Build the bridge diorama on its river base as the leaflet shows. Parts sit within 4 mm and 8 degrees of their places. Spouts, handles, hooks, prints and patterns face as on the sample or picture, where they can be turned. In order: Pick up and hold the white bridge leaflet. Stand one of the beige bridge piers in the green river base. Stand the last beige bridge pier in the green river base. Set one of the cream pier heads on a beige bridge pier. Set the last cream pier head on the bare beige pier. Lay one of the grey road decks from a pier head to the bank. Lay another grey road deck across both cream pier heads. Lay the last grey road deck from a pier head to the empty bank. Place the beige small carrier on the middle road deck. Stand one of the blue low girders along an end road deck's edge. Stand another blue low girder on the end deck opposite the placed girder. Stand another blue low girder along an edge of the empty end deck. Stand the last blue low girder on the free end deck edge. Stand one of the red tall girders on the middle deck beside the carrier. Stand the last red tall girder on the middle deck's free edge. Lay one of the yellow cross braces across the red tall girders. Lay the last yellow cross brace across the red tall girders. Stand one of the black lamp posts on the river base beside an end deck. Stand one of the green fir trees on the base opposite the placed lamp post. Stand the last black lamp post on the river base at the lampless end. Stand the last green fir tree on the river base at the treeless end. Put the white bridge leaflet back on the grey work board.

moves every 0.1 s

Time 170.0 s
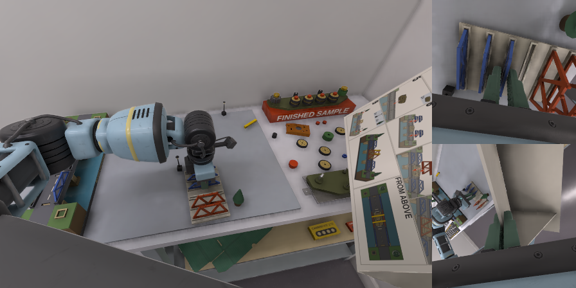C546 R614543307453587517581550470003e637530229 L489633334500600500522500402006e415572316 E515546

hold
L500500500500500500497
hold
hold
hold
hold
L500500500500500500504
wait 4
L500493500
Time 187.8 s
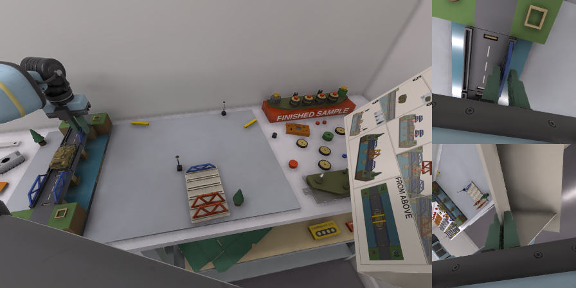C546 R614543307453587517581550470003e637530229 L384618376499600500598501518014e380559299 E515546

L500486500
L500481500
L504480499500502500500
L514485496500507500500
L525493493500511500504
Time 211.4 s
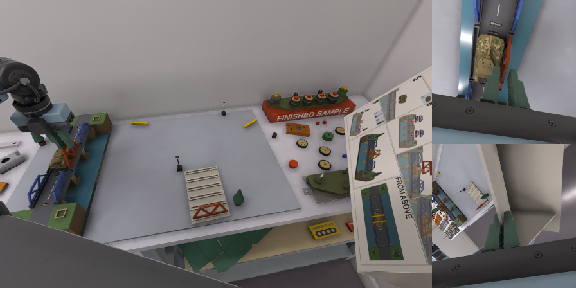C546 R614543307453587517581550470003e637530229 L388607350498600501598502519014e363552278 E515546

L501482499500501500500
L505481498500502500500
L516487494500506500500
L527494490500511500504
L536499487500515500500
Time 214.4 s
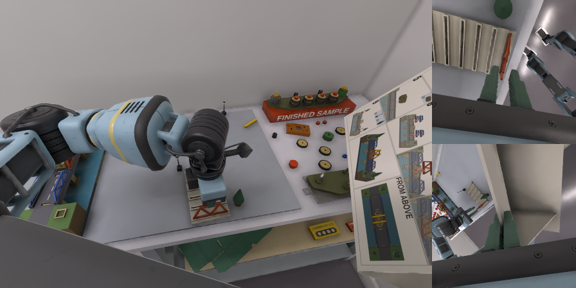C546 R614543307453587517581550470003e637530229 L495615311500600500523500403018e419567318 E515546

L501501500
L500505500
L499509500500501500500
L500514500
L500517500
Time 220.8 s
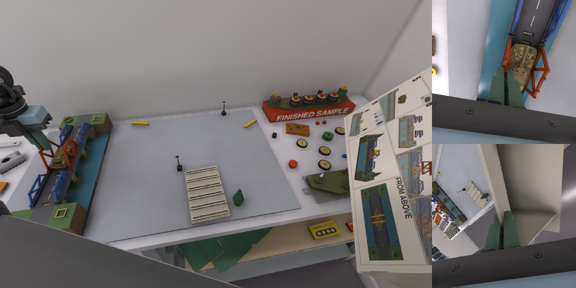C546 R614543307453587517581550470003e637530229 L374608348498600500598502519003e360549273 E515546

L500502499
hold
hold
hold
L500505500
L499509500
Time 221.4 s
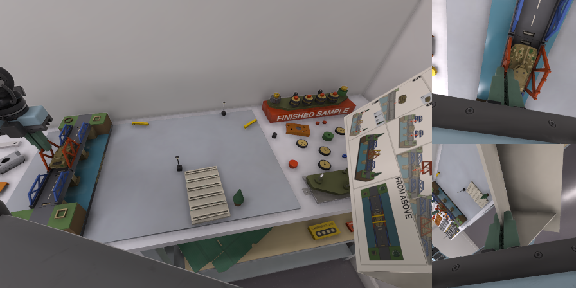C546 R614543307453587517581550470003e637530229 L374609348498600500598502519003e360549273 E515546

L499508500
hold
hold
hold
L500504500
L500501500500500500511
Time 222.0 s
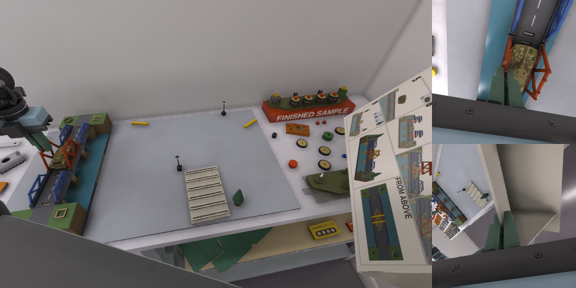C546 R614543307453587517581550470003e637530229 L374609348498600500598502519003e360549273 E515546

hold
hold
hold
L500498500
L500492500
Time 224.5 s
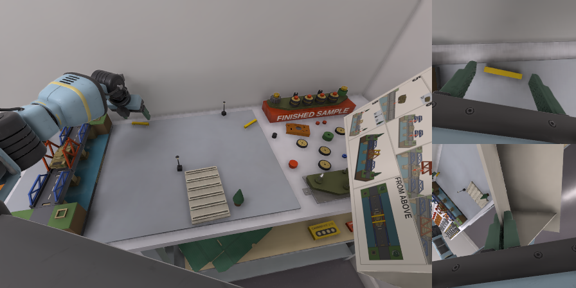C546 R614543307453587517581550470003e637530229 L417630409503592540600500492083e402567313 E515546

hold
hold
L500504499
L501508499
L501511499
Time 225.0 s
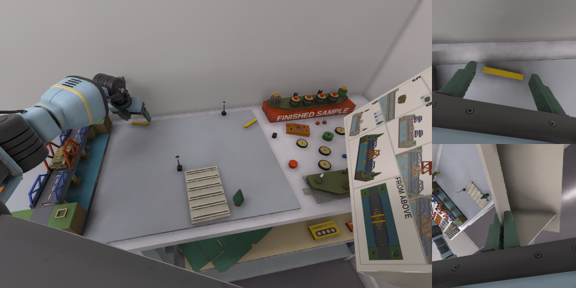C546 R614543307453587517581550470003e637530229 L418632409503591541600500492083e403568313 E515546

L501513499
L501512499
L500508500
L499504500
hold
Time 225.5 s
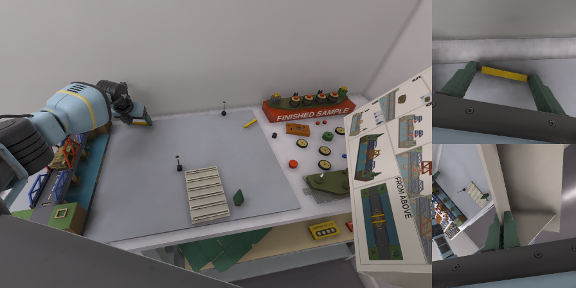C546 R614543307453587517581550470003e637530229 L418637409503591541600500492083e404571313 E515546

hold
L500500500500500500494
hold
L500500500500500500494
hold
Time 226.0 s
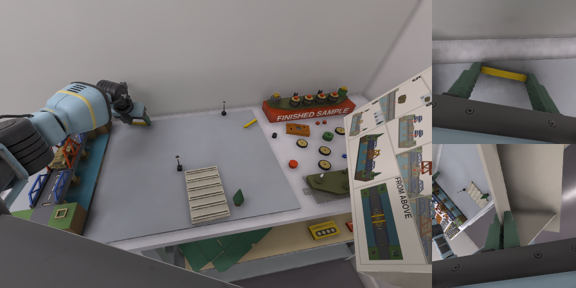C546 R614543307453587517581550470003e637530229 L418637409503591541600500492071e405571313 E515546

L500500500500500500494
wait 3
L500500500500500500494
hold
hold
L500493500
L499484499
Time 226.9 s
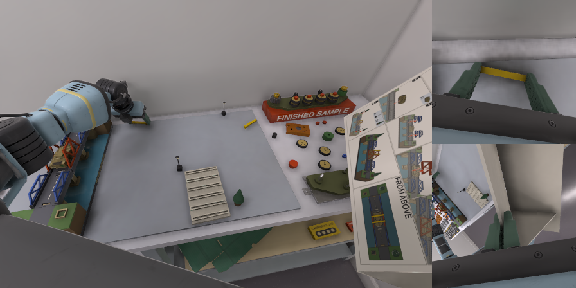C546 R614543307453587517581550470003e637530229 L418635409503591541600500492069e404570313 E515546

L494475495
L488469491500498500500
L477468484500496500500
L468471477500495500500
L464474472500495499500
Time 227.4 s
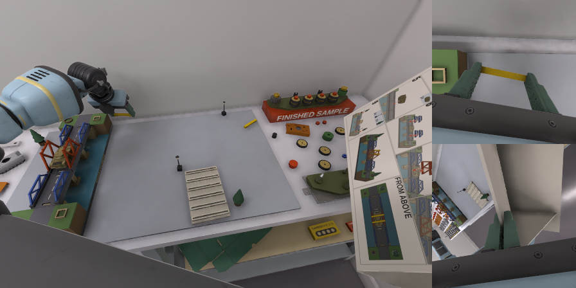C546 R614543307453587517581550470003e637530229 L407619401500591542600501499069e389563306 E515546

L464477468499494499500
L467480464499494500500
L471481461499495500500
L475482458499495500500
L478484456499495499500
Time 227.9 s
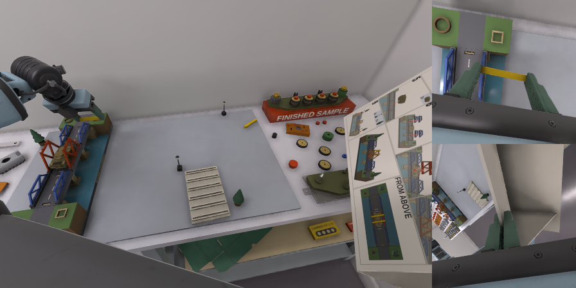C546 R614543307453587517581550470003e637530229 L390607380496591541600501509069e369556287 E515546

L480485454500496499500
L481486453500496500500
L482488455499496500500
L485493459499496499500
L489500471499497499500
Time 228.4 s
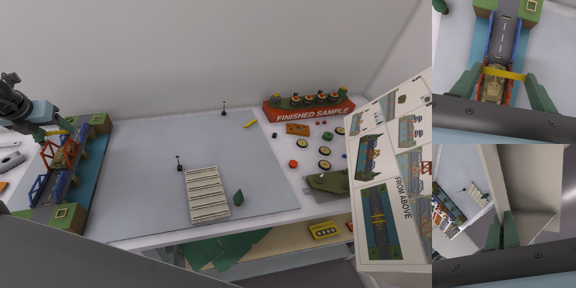C546 R614543307453587517581550470003e637530229 L381601356493591541599500517069e357546264 E515546

L493504484e495497485
L497504494
L500501499500500500500
L500500500
hold
hold
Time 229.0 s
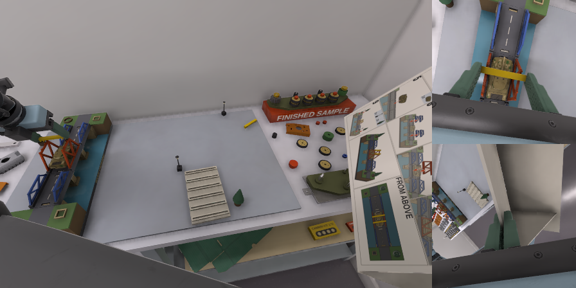C546 R614543307453587517581550470003e637530229 L380602353493591540598500518069e356544260 E515546

L501503501500499501500
L501506502501499502500
L501507502
L500508501
L499509500
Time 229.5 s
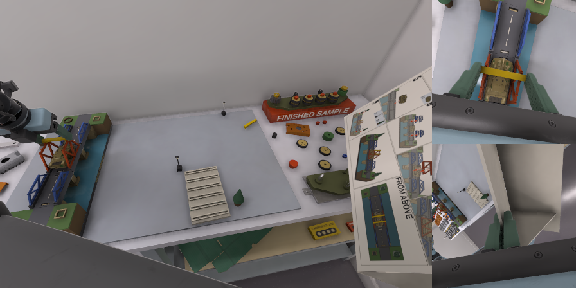C546 R614543307453587517581550470003e637530229 L380604353491591541598501518069e356545261 E515546

L499508500
L499507499
hold
hold
hold
L500504500
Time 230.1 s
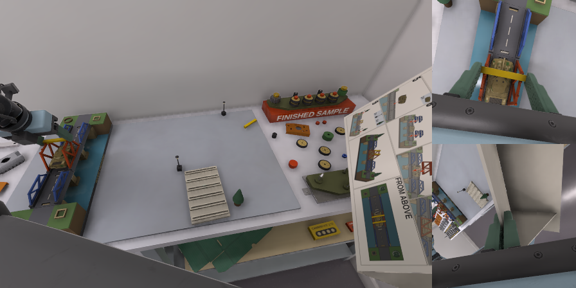C546 R614543307453587517581550470003e637530229 L380605354491590542598501518069e356545261 E515546

L500502500498500500511
hold
L499500500
hold
L500498500
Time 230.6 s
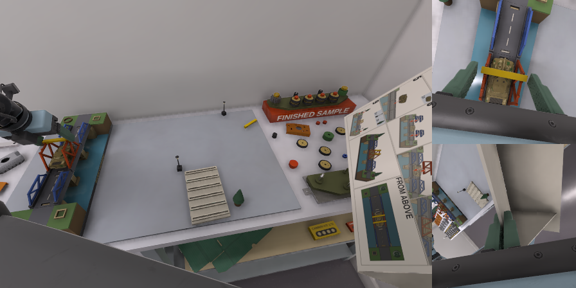C546 R614543307453587517581550470003e637530229 L380605353491591541598501518080e356545261 E515546

L500492500
L501486501
L504486503500501500500
L509489506499503500494
L520498513498506500500
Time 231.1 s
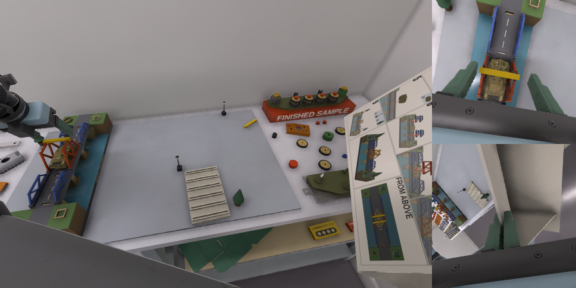C546 R614543307453587517581550470003e637530229 L382600355492591540599501516075e356545262 E515546

L532507521497509500494
L539513527497511500500
L542516529497512500494
L543518528496512500500
L543518528496512500494e526514540
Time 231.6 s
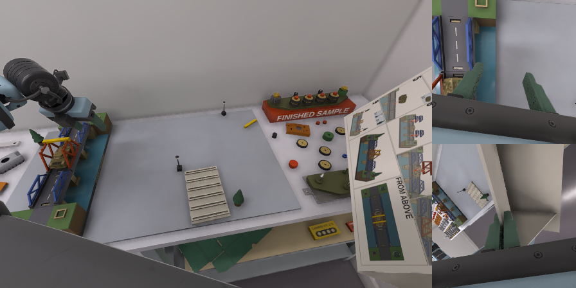C546 R614543307453587517581550470003e637530229 L403607369500594535600501496063e366554283 E515546

L542518528497513500500
L542517528497513500494
L542518528497512501500
L542518529497512501494
L542518529497512501500
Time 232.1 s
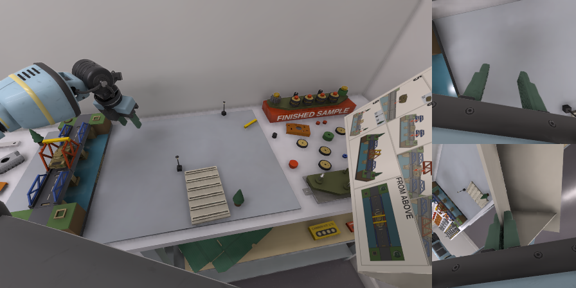C546 R614543307453587517581550470003e637530229 L426617385507596527596501472045e385561303 E515546

L541517528497512501494
L540516527497512502500
L536515525498511502494
L527512519499508501500
L516507512499504501494
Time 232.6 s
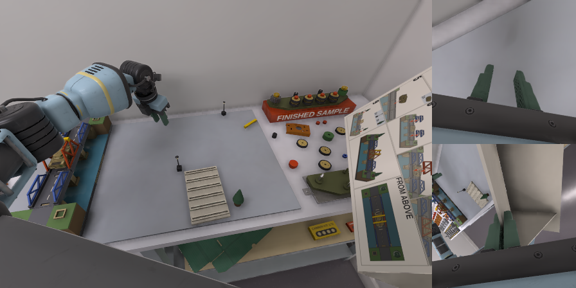C546 R614543307453587517581550470003e637530228 L446626398510598519588500453033e412565317 E515546

L507503505500502500500
L501501501500501500496
L499500500
hold
B500500499
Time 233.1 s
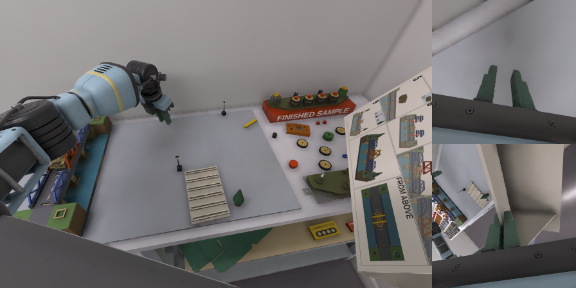C546 R614543307453587517581550470003e637530229 L449627400510598518587500451023e417565318 E515546

B503497490
B507491475
B511485458
B514480445
B516477437
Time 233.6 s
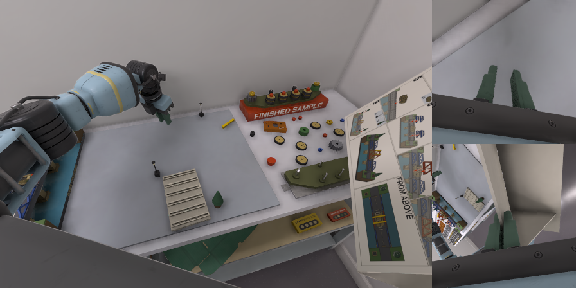C546 R614543307453587517581550470003e637530228 L449627400510598518587500451023e417565318 E515546

B517476436
B516478440
B513482449
B509487463
B505493480
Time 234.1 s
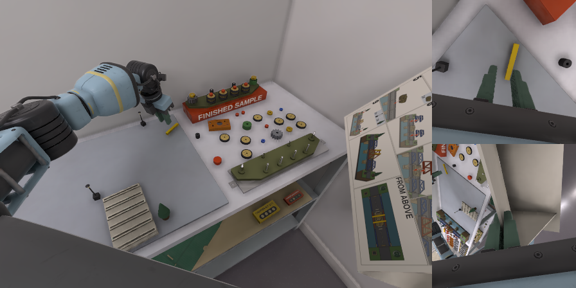C546 R614543307453586517581550470003e636530228 L448627399510598518587500451023e416565318 E515546

hold
hold
hold
hold
hold
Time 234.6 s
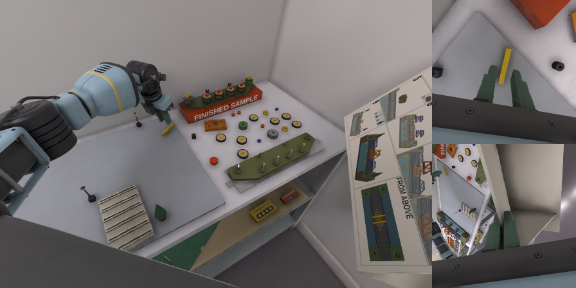C546 R614543307453587517581550470003e637530229 L448627400510598518587500451023e417565318 E515546

hold
hold
hold
L500503500
L501507500
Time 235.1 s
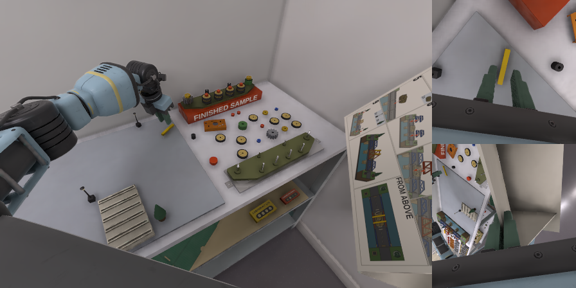C546 R614543307453587517581550470003e637530229 L448627400510598518587500451023e417565318 E515546

L501509501
L500508501
hold
hold
hold
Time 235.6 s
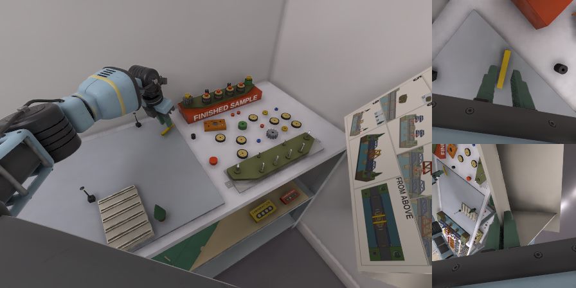C546 R614543307453587517581550470003e637530229 L449630400510598518587500451023e418566318 E515546

hold
hold
L499500500
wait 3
L500504499
L500508499
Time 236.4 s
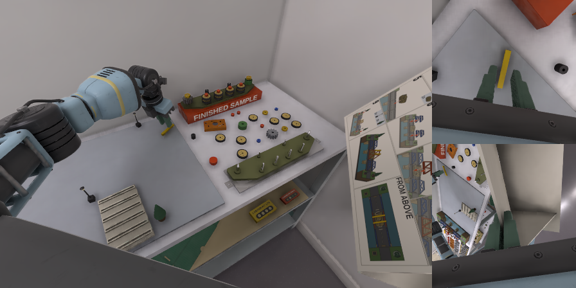C546 R614543307453587517581550470003e637530229 L448631400510598518587500451023e418567318 E515546

L501512500
L501514500501500499500
L500513499
L499508500
L500503501
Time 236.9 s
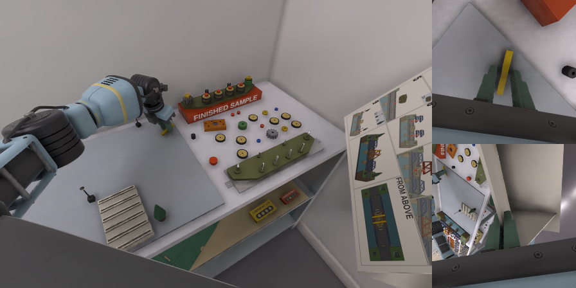C546 R614543307453587517581550470003e637530229 L449637399511598519587500451023e419570318 E515546

hold
hold
L500500499500500500494
hold
L499501500500500500494
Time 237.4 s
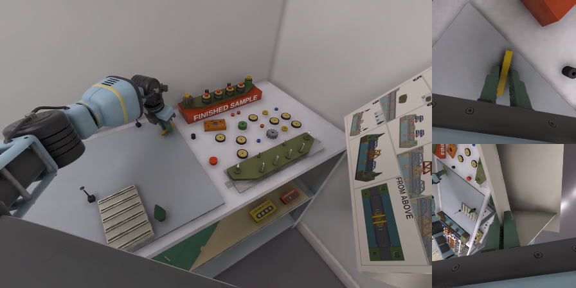C546 R614543307453587517581550470003e637530229 L449637399511598519587500451012e419570318 E515546

hold
L501500500500500500496
hold
L500499500500500500497
hold
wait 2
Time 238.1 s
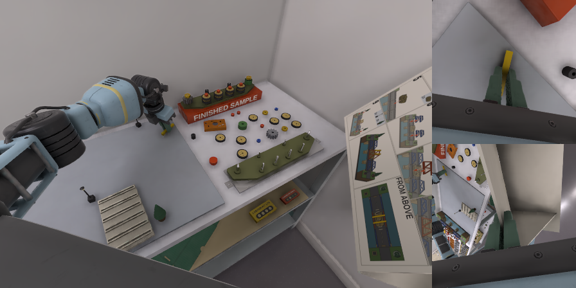C546 R614543307453587517581550470003e637530229 L449637399511598519587500451008e419570318 E515546

L500494500
L498486499
L492479495500504500500
L484474490500509500500
L475470486500514500500
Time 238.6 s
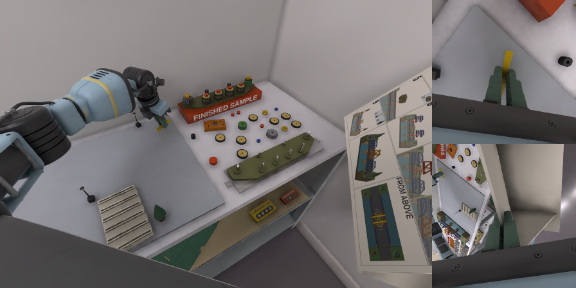C546 R614543307453587517581550470003e637530229 L445629397512598518584500445008e411566316 E515546

L469468482499518500500
L467468481499519500500
L467468481500519500500
L467469480500519500500
L467470480500519500500
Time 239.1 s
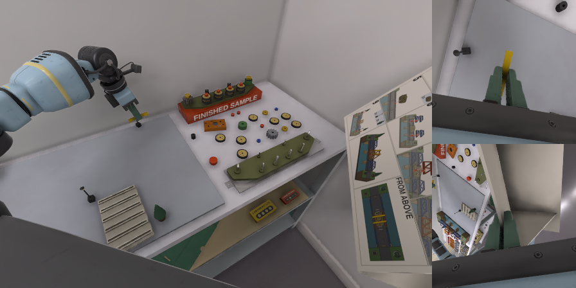C546 R614543307453587517581550470003e637530229 L427611387517598513560500420008e391559308 E515546

L467470481500518500500
L467470481499518500500
L468471482499518500500
L471473484500516500500
L478480488500512500500
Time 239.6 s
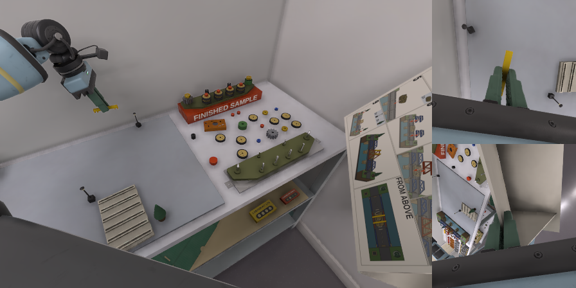C546 R614543307453587517581550470003e637530229 L410594377521598507530500404008e380553300 E515546

L486487492500508500500
L494494496
hold
hold
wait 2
B500500503
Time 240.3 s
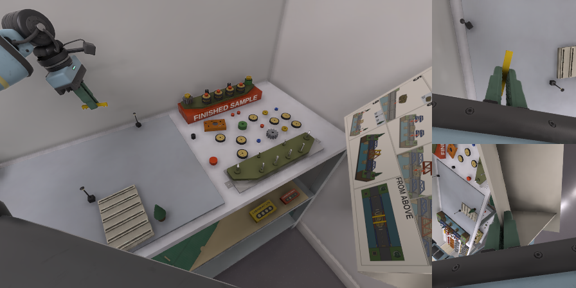C546 R614543307453587517581550470003e637530229 L406591375521598505523500403008e378551299 E515546

B500500513
B500500527
B500500540
B500500551
L500500500500501500500 B500500560
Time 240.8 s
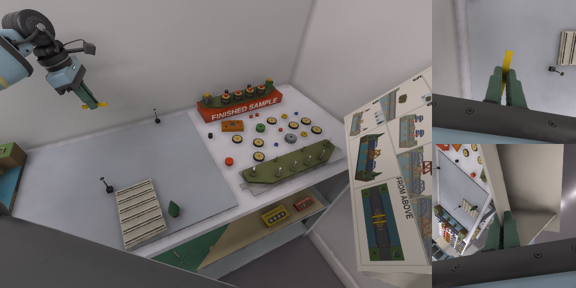C546 R614543307453587517581550470003e637530229 L406591375521598505523500403008e378551298 E515546

L500500500 B500500567
L500500500500500500500 B500500571
B500500573
B500500571
B500500566
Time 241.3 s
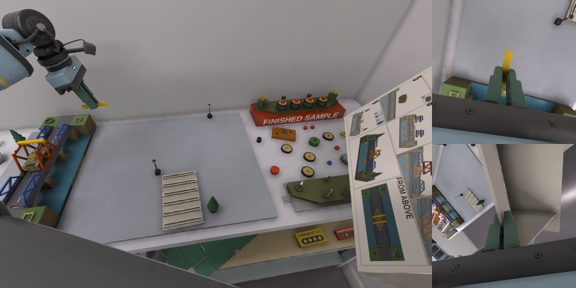C546 R614543307453587517581550470003e637530229 L406591375521598505522500403008e378551299 E515546

B500500559
B500500549
B500500538
B500500525
B500500511
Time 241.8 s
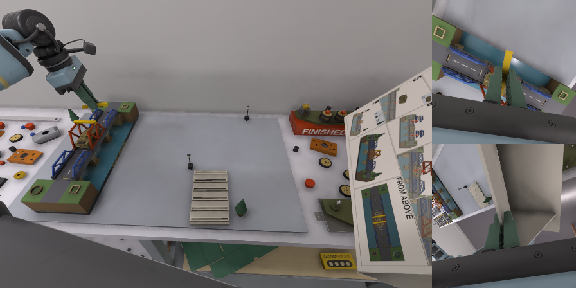C546 R614543307453587517581550470003e637530229 L406591375521598505522500402008e378551299 E515546

hold
hold
L496502497500502500500 B500500501
L491504494500505500500
L484508490500509500500
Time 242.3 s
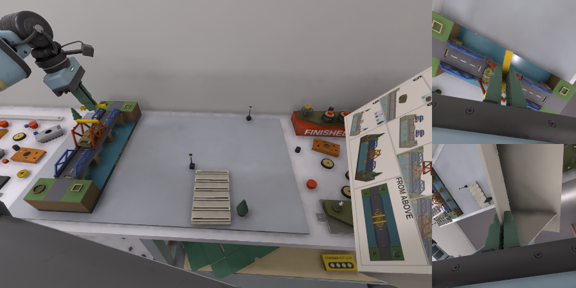C546 R614543307453587517581550470003e637530229 L404592373521598504519500402008e377552297 E515546

L479513486500512500500
L476516483500513500500
L477517484500513501500
L483516489500509501500
L491513494500505500500
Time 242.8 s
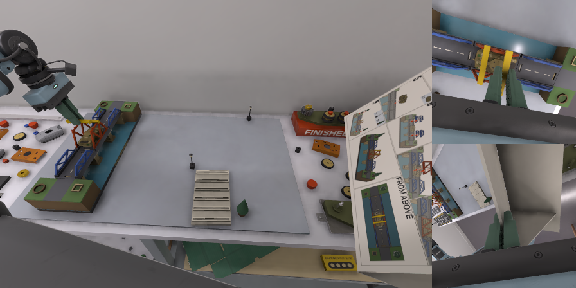C546 R614543307453587517581550470003e637530229 L393600366521598499497500400008e371553291 E515546

L497507498
hold
L500500500
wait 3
L501500500
hold
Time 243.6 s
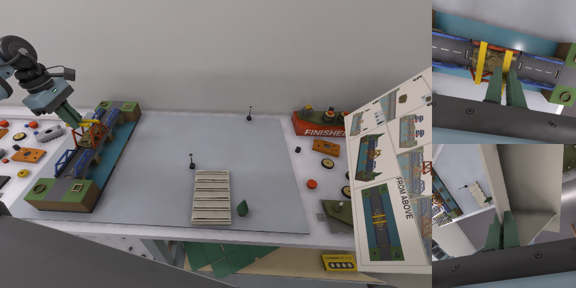C546 R614543307453587517581550470003e637530229 L393602365521598499495500400008e371554290 E515546

hold
hold
L501500501500501501500
L501501501500501503500
L502501500500500504500
L502501500500500504500
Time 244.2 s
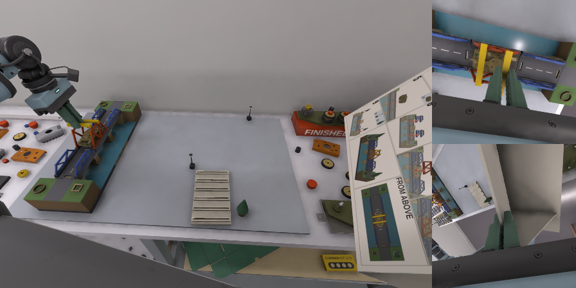C546 R614543307453587517581550470003e637530229 L393602365517599499495500400008e371554291 E515546

L501501500500501504500
L501502500500501505500
L502502500500500504500
L502501500500500503500
L501502500
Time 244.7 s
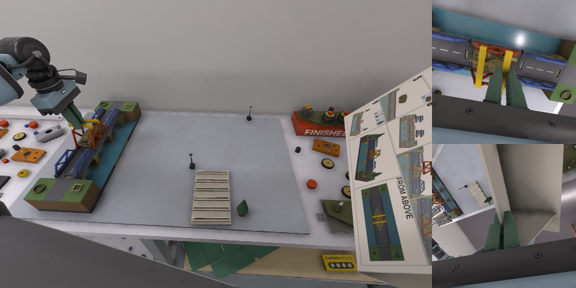C546 R614543307453587517581550470003e637530229 L394603365510600499494499400008e372554292 E515546

L500504500
L499506500
L500505500
L499504499
L498504499499500499500
